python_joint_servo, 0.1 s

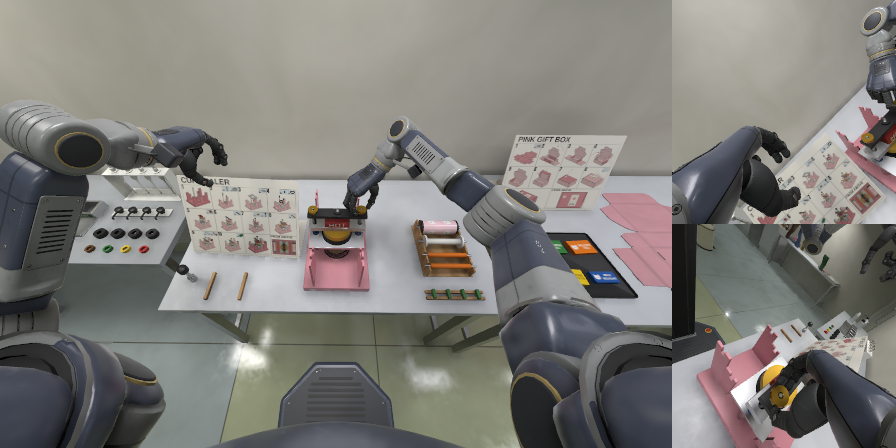R joints 13 77 -73 35 105 -93 -91, 571 -77 995, -5 -2 -100, -38 92 0, 31, tips 15 24 124, 24 69 125, 6 69 125, -10 40 66, -22 39 60. L joints 67 70 -52 112 66 -82 16, 503 270 1193, 25 -7 -97, -93 25 -26, 42, tips 16 -18 124, 24 -75 125, 6 -76 125, -10 -40 66, -21 -39 60. Torso joints 656. Base. Head 0 52. Camera 110 2 1510, 61 0 -79, 0 -100 0
right.servo_j([0.226, 1.341, -1.270, 0.607, 1.840, -1.618, -1.589])
right.gripper.move(0.031)
right.move_thumb(0.015, 0.024, 0.124)
right.move_index(0.024, 0.069, 0.125)
right.move_middle(0.006, 0.069, 0.125)
right.move_ring(-0.010, 0.040, 0.066)
right.move_little(-0.022, 0.039, 0.060)
left.servo_j([1.161, 1.224, -0.905, 1.953, 1.154, -1.427, 0.271])
left.gripper.move(0.042)
left.move_thumb(0.016, -0.018, 0.124)
left.move_index(0.024, -0.075, 0.125)
left.move_middle(0.006, -0.076, 0.125)
left.move_ring(-0.010, -0.040, 0.066)
left.move_little(-0.021, -0.039, 0.060)
torso.move(0.656)
base.move(0.000, 0.000, 0.000)
head.move(0.000, 0.908)

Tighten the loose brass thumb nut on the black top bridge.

right.servo_j([0.246, 1.337, -1.282, 0.639, 1.849, -1.589, -1.546])
right.gripper.move(0.022)
right.move_thumb(0.016, 0.032, 0.123)
right.move_index(0.024, 0.064, 0.125)
right.move_middle(0.006, 0.066, 0.124)
right.move_ring(-0.010, 0.040, 0.065)
right.move_little(-0.021, 0.039, 0.059)
left.move_thumb(0.015, -0.018, 0.124)
left.move_middle(0.006, -0.075, 0.125)
head.move(-0.003, 0.906)
